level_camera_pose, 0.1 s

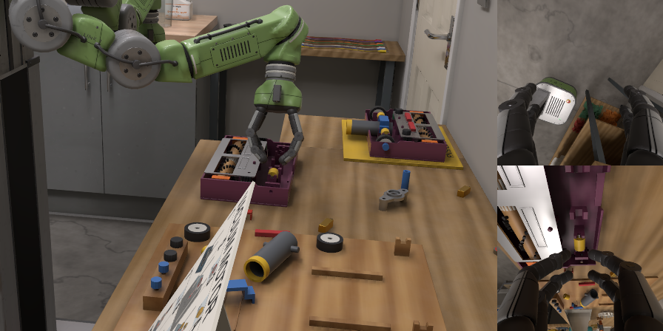R 67 442 1245, -5 93 -37, 99 0 -13, 25, tips 19 -21 147, 18 20 146, -18 20 146, -18 -20 146. L -267 439 1897, 0 100 0, 96 0 29, 126, tips 18 74 147, 18 -74 147, -18 -74 147, -18 74 147. Base. Camera 524, 1 35 94, 100 -4 0
R517611561495593463599500487025t500500500i500500500m500500500r500500500 L433610724500600500596500529126t500500500i500500500m500500500r500500500 B500500500

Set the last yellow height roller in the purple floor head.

R517610561495593463599500487024t500501499
